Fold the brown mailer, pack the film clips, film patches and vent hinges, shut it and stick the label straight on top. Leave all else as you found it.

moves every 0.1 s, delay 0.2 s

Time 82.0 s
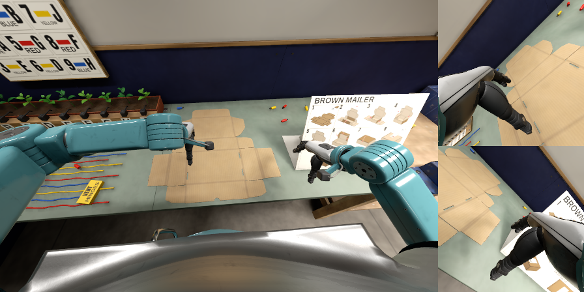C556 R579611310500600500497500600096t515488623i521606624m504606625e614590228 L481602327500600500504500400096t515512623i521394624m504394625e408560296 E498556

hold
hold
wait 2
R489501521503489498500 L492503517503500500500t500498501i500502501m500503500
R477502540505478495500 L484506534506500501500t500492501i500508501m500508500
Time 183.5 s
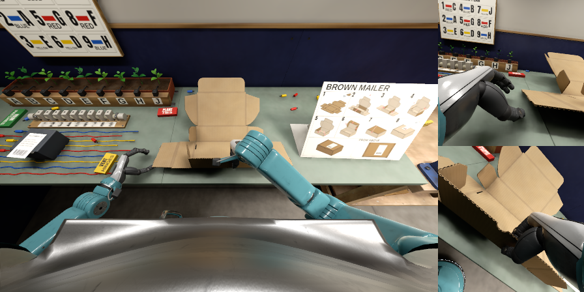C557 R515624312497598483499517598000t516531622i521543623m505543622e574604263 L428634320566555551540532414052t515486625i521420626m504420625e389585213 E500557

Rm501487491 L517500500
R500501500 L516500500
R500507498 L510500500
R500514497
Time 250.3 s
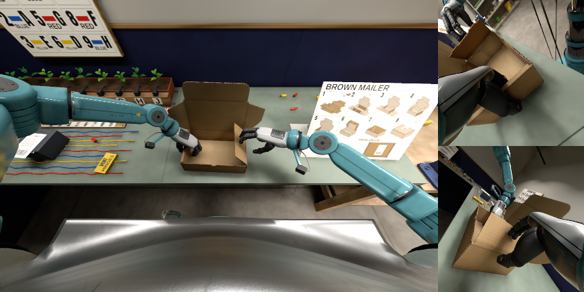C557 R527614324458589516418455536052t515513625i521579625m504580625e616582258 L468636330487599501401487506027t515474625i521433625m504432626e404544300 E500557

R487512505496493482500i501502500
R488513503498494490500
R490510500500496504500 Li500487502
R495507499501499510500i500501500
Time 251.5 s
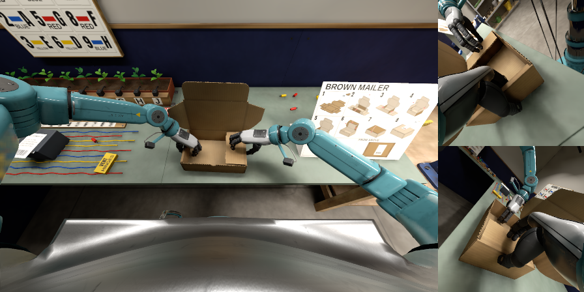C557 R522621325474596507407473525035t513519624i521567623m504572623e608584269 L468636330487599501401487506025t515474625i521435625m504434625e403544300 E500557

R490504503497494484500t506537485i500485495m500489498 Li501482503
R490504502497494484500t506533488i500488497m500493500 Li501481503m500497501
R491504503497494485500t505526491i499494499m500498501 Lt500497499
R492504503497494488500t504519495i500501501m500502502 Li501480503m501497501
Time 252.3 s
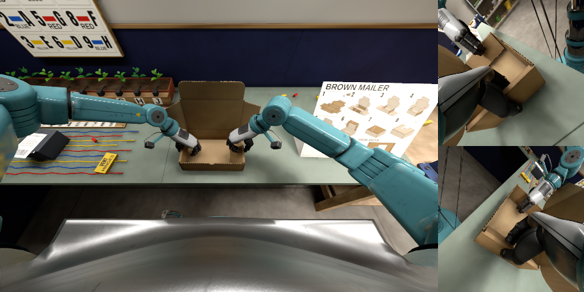C557 R522624327516599500402516510021t516526624i521560623m504564623e595579287 L468636330486599502401486506026t515475625i521436625m505433625e403544300 E500557

R500508503498497493500t499502500i500504501m500502502
R500512503499499499500t499502499i500503500m500503501 Li501477502m500499501
R501516504500500503500i500503500m500502500 Lt500496499
R501516503500500504500t500502499m500501500 Li501477502m500500501
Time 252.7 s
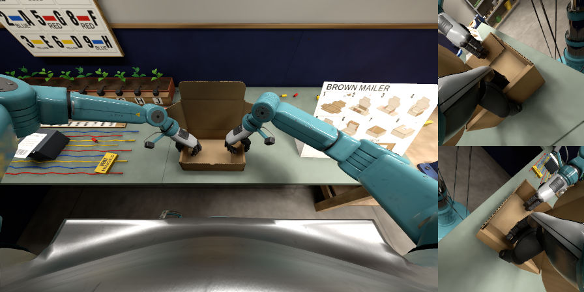C557 R522627328525597499403526504029t515523624i521566625m504568625e591579290 L468636330487599502401487506026t515474624i521435625m504431625e404544300 E500557

R501513503500500504500t500503500m500499500 Li501477502
Rt501509499i500497500m500497500
Rt502516497i500493499m500495499 Lm500501500
Rt502521495i500490497m500494498 Li501482501
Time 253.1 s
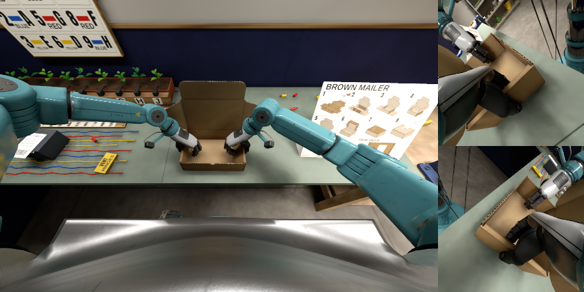C557 R522632328521598499402521504032t515521624i521568625m504569625e591581288 L468635330487599501401487506029t515474624i521429626m504431626e403544300 E500557

Rt502518496i500493498 Li501483501
Rt501514497i500497499m500498500 Lt500496500i501484502
Rt501510498i500500501m500500501
Ri500501501m500501501 Li500485502
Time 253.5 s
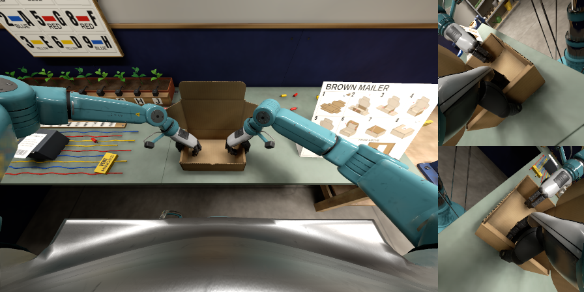C557 R522632328522598499402522504024t515525624i521563624m504564624e592581288 L468635330487599501401487506028t515474624i521430626m504432626e403544300 E500557

Rt502522494i500493498m500497499
Rt504536486i499483493m500492496 Li500486501
Rt505541482i499480491m501490495
Rt505542482i499480492m501488496 Li500486501
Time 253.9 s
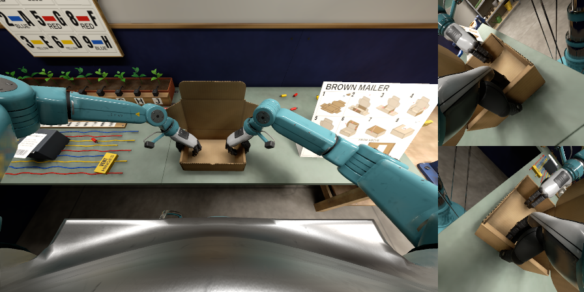C557 R522632328522598499402522504022t515525624i521561624m504564624e592580288 L468635330487599501401487506028t515474625i521430626m504432626e403544300 E500557

R498501501500500502500 Li501487501
R499500501500500503500t505539482i501484494m500492498 Lt500495499
R499500500500500504500 Li501488501
R498500500500500504500t504536482i501486493m500494498 Lt500495498
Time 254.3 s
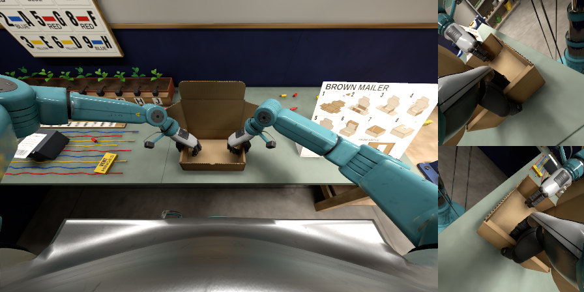C557 R523632329521598499402521504008t516532623i519554621m505556622e592580288 L468635330487599501401487506028t515474625i521431626m504432626e403544300 E500557

R499500499500500504500t504535483i499484493 Lt500494498
R501500500500500504500t504534483 Li500489501
R503501500i501483492
R504501499500500503500i498482490m500493497 Li500490502
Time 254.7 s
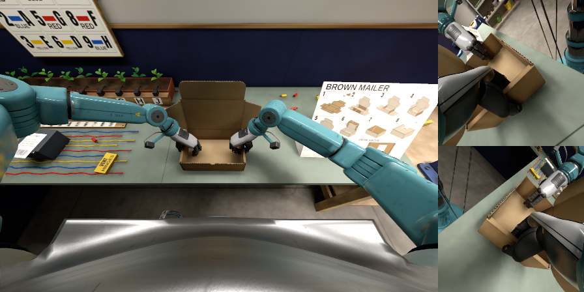C557 R525631328517599499402517505004t516536623i521554622m505555622e595581286 L468635330487599501401487506028t515474624i521430626m504432626e403544300 E500557

R504501499 Lt500496499i500497501m500502499
Lt500494499i500503500m500503499
Rt505531484m500491496 Lt501489498i500507499m500504499
Li500507499m500503499
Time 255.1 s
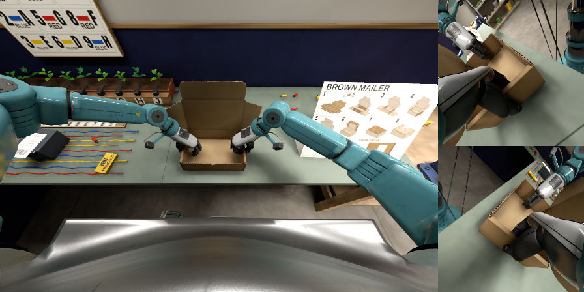C557 R525631328514599499401514504004t515537622i518555623m505556623e597581285 L469635330488599501401488506028t515474624i521430625m504433625e404544300 E500557

Li500506499
Lt501490498i500504499
R503502501 L500505499t500497500i500496501m500494501
R503504501 L500501499t500514502i500481503m500480503
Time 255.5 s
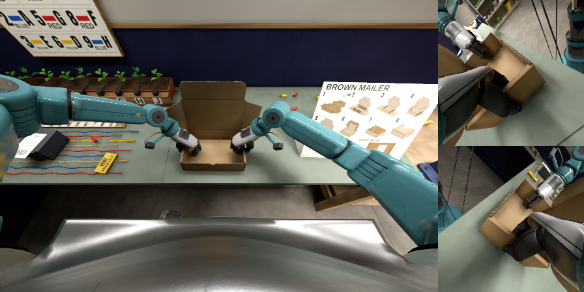C557 R525631328514599499401514504004t515537622i518555623m504556623e597581284 L468636330487599501401487506023t515473624i521435624m504436624e404544300 E500557

R502505501500500501500 L501498499t500529501i500472502m500471502
R502506501 L502494499t500530499i500467500m500475501
R503507501499501501500 L502479500t500519498i500472497m500478498
R503508501499501501500 L501459501i500488498m500486498
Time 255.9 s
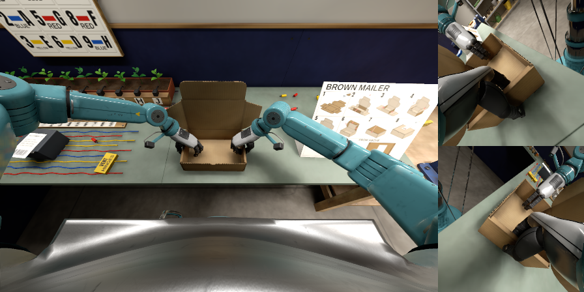C557 R526631328513599500401513504003t515537622i518555622m504556623e597581284 L469634329486599501401486506072t515497626i521410627m504411627e404542300 E500557

R503509501500501501500 L503448500500500499500i500499500m500495499
R503510500500501501500 L508448497499500496500i500503501m500501500
R503512501 L522463492499499490500i500503501
R503513501t505533483i502483492m501493497 L537483487499499484500
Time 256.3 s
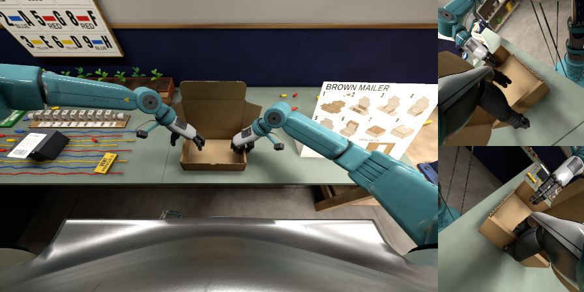C557 R526632328511599500401511504003t515537622i518554622m504556623e597581284 L470615329489599502401488506090t515505624i521400625m504400625e399531298 E500557

L546499483498500481500
R503513501499500500500 L548505483499500479500
L549508483499500479500
R503512501 L549510483499500479500
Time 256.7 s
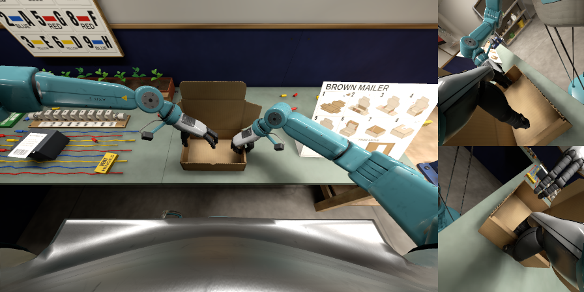C557 R525632328510599499401510504003t515537622i517554622m505556622e597581284 L489611322514599500401514505089t515505624i521401626m504401625e400538298 E500557

R503512501500501500500 L548517488499500484500
L545525494500499490500
L531520497500499495500
L513509499
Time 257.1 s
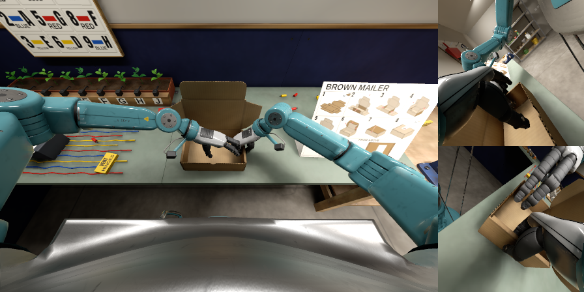C557 R526632328510599500401510504003t515537622i517554622m505556622e598581284 L510617316536593500407536505089t515505624i521401626m504401625e408554300 E500557

hold
hold
hold
hold
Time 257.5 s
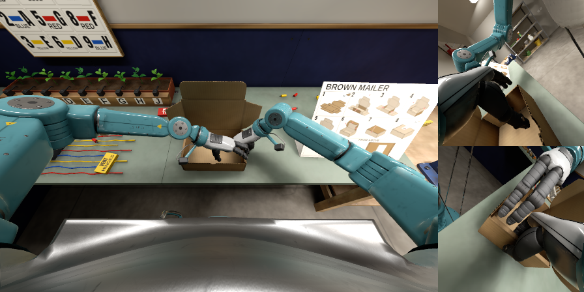C557 R525632328510600500401510504003t515537622i517554622m505556622e598581284 L513619315537593500407537504089t515505624i521401626m504401625e410556301 E500557

L500502502
L500502503
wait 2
L500505502
Rt504527487i503487495m500495498 L500510503
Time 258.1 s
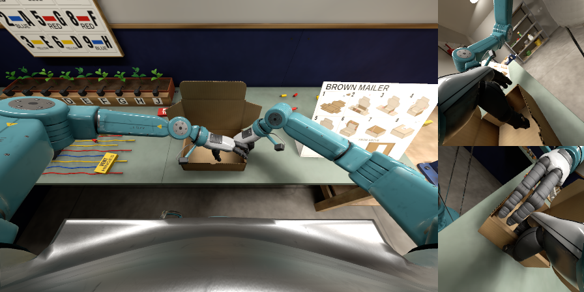C557 R525632328510600500401510504003t515537622i517554622m505556622e598581283 L513620316537593500407537504089t515505624i521401626m504401625e410556301 E500557

Rt503520491i503492497m499497499 L499511503
Rt502515494i502495498m499499500 L498509502
R503513500t501512496i500496499m499500500 L497509501
R502511500t501509497i500497499 L496510501
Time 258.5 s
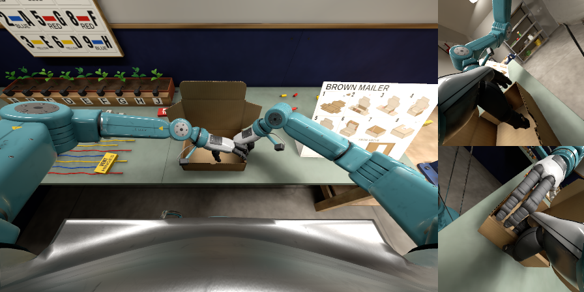C557 R526632328510599500401510504004t516537622i521555623m504556623e598582283 L513623316537593500407537504089t515505624i521401626m504401625e410560299 E500557

Rt501507498i500497499 L496512501
R501507500t501506498i500497499m501499500 L496514501i500504501m500504501
R502507500t501505499 L495516501i500506501m500506501
R502507500t501506499 L495518500i500508502m500509502
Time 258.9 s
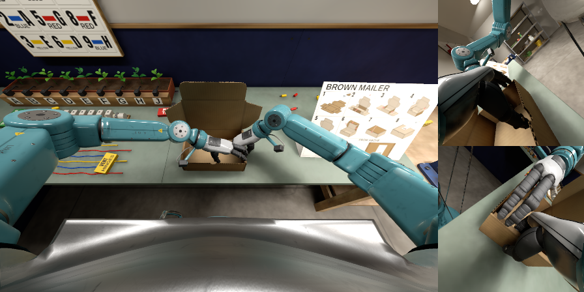C557 R526634328510599500401510504006t516537622i521557623m504558623e597582283 L512625316539592500408539505094t515505624i521396624m504396624e409563297 E500557

Rt501505499i500497500m500498500 Li499511502m499511502
L497515500i499513503m499514503
Li499515503m500516503
Ri500496499 Li500516503m500517503
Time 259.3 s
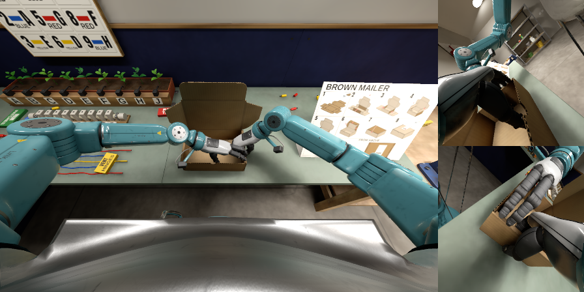C557 R526635328510599500401510504006t516537623i521557624m504558624e597582283 L511626316542591500409542505096t515505624i521394623m504393624e408566295 E500557

Li500517503m500519502
Rt501505499m500497499 Li500517503m500520502
Li500517504m500521502
Rt501504499i499497499m500498499 L497514501t500497500i500513503m500510502
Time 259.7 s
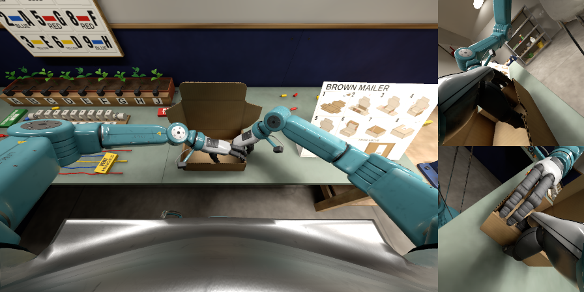C557 R526635328510599500401510504006t516537623i521557624m504558624e597582283 L511625316542591501409542505094t515505624i521397624m504394624e408566295 E500557

Rt500501500i500499500m500499500 L499506501t500495500i500507502m500504501
Rt500499500i500501500m500501500 L502497500t500495500i500504501m500502501
Rt500499500i500501500m500502500 L505488501m500501500
R501498500t500498500i500502500m500502500 L503480501t500491501i500510502m500504501
